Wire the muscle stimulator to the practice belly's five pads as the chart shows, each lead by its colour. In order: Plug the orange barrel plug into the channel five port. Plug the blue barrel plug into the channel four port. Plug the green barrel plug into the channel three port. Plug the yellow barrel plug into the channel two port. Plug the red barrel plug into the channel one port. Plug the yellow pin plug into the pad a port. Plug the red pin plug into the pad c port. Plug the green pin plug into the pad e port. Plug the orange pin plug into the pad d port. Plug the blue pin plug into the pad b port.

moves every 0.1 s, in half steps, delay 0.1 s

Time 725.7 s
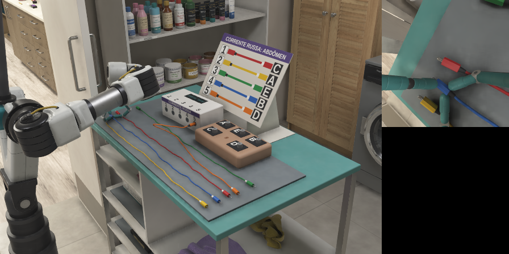C526 R399712698476591535551542425017t500480668i512506668m489506668e452629593

R496504504500500500500t500508496i491496495m509496495
hold
R496498501
R496492501
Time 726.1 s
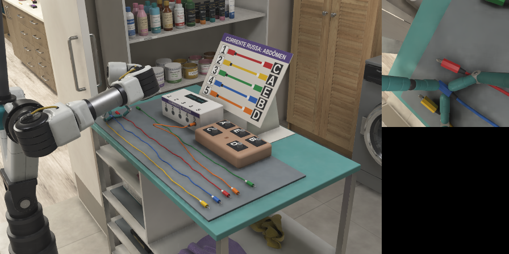C526 R399712698476591535551542425014t500483666i511506667m489506667e452629593

R496482501
R496472501
R497470500
R497474500
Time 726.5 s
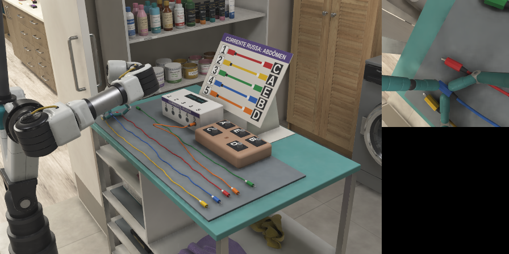C526 R399709698476591535551542425014t500483666i511505667m489505667e452627593

R497482500
hold
hold
hold
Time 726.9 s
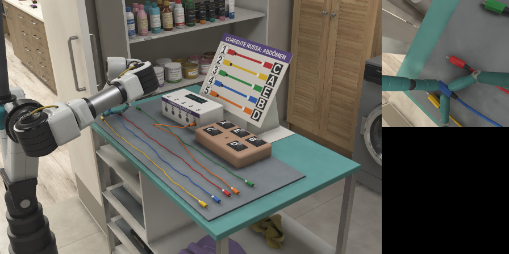C526 R399706698476591535551542425014t500483666i511505667m489505667e452626592

hold
R501494499500502500500t500506497i490495495m510495495
R507488496501506499500t500509495i487493493m512494493
R521474487504516499500m513494493
R535466479507526499500
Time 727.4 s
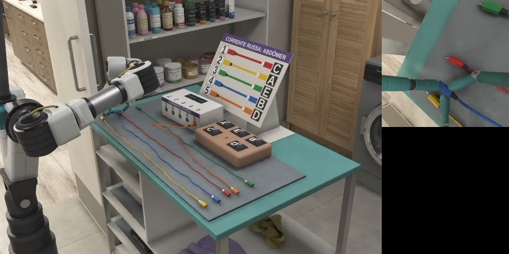C526 R400705698477590536550543424013t500484666i510505667m489505667e452626592

R552466465510534499500i487494493e533442442
R568472458513540499500
R578482450514542497500
R583490448514544497500
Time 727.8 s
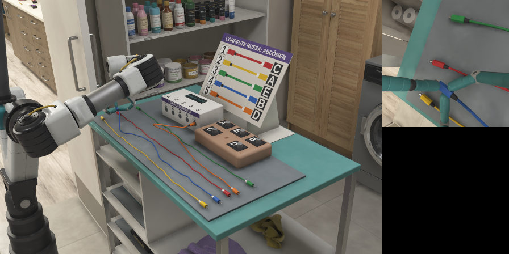C526 R409700693485588545535547419013t500484666i510505667m489505667e457617584

R585494446514544497500
R586496448514544497500
R585496449514544497500
R585496449513544499500e501444448
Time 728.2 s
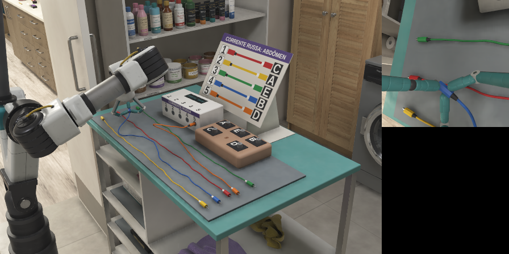C526 R425699685499584555515554417013t500484666i510505667m489505667e461607572

R585496449513546499500e496448456
R585496449511546497500
R585498449513546496500
R586496451513546496500
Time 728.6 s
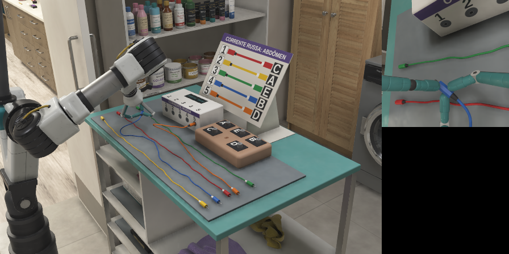C526 R441699677514579559494560420013t500484666i510505667m489505667e461598564

R586496451514546497500
R586496450514546497500e511496466
R585496452514546497500e514504469
R585496452513546496500e514506472
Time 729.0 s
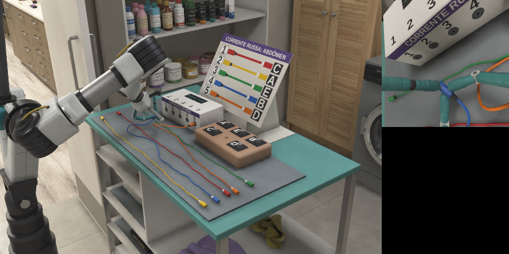C526 R457698669531574560475567430013t500484666i510505667m489505667e462595557

R583496453513546496500e517514475
R583498456513544496500e516516479
R576506466513542496500e514520492
R566514479513540496500e511526508
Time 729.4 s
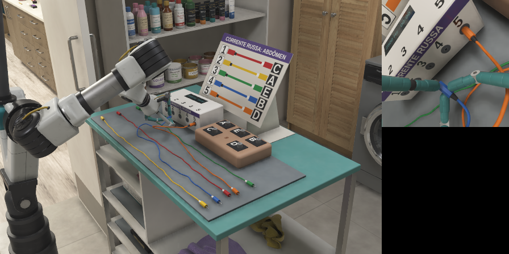C526 R474698660548569555459573445013t500484666i510505667m490505667e465597552

R551524497511534497500e508536528
R537530511508528497500e507538535
R527528518506518497500e503534537
R521522518504512499500e503526525
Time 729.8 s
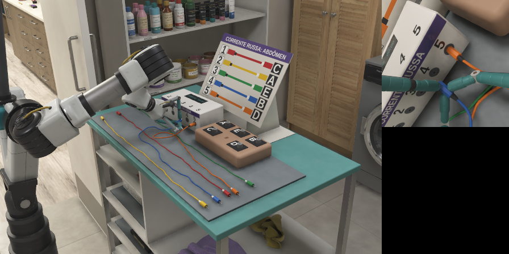C526 R482702660557565550451576456012t500484666i510505667m490505667e466601555

R513514513e503518514
R508506508e501510507
hold
hold
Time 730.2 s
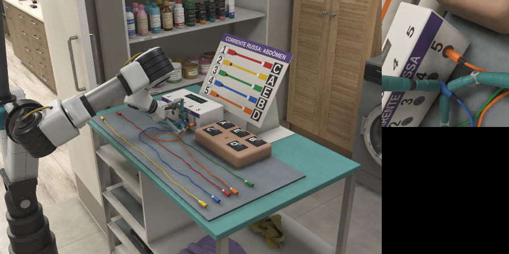C526 R484704662559564548450576459012t500484666i510505667m489505667e466604559

hold
hold
R500498503
R501500504
R503500506
